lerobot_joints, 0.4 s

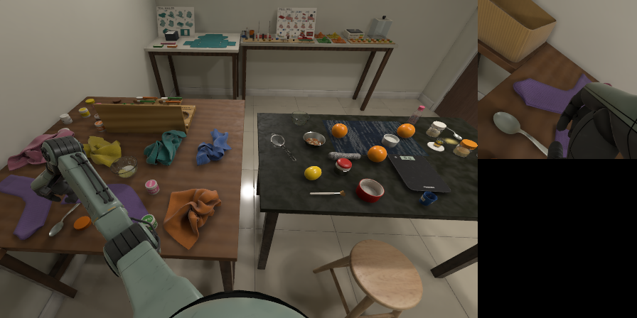R joints -46 51 65 21 -85 -33, 534 604 54, 0 -1 -100, 12 99 -1, 9, tips 22 36 129, 24 77 131, 8 53 90, -13 48 80. Torso joints 481. Base. Head 0 44. Camera 112 0 666, 72 0 -70, 0 -100 0
{"j1.pos": -46.4, "j2.pos": 51.1, "j3.pos": 64.6, "j4.pos": 21.0, "j5.pos": -85.4, "j6.pos": -33.0, "grip.pos": 8, "thumb_x.pos": 22.4, "thumb_y.pos": 36.1, "thumb_z.pos": 128.7, "index_x.pos": 23.7, "index_y.pos": 76.6, "index_z.pos": 130.6, "middle_x.pos": 7.6, "middle_y.pos": 52.6, "middle_z.pos": 89.5, "ring_x.pos": -13.4, "ring_y.pos": 48.2, "ring_z.pos": 80.1, "t1.pos": 481.4, "forward.pos": 0.0, "left.pos": 0.0, "turn_left.pos": 0.0, "pan.pos": 0.0, "tilt.pos": 44.1}

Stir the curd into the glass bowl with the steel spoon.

{"j1.pos": -46.2, "j2.pos": 49.3, "j3.pos": 60.6, "j4.pos": 21.4, "j5.pos": -79.9, "j6.pos": -35.3, "grip.pos": 8, "thumb_x.pos": 22.4, "thumb_y.pos": 36.5, "thumb_z.pos": 129.2, "index_x.pos": 23.9, "index_y.pos": 77.0, "index_z.pos": 130.6, "middle_x.pos": 7.5, "middle_y.pos": 52.6, "middle_z.pos": 89.6, "ring_x.pos": -13.4, "ring_y.pos": 48.1, "ring_z.pos": 80.1, "t1.pos": 481.4, "forward.pos": 0.0, "left.pos": 0.0, "turn_left.pos": 0.0, "pan.pos": 0.1, "tilt.pos": 44.1}
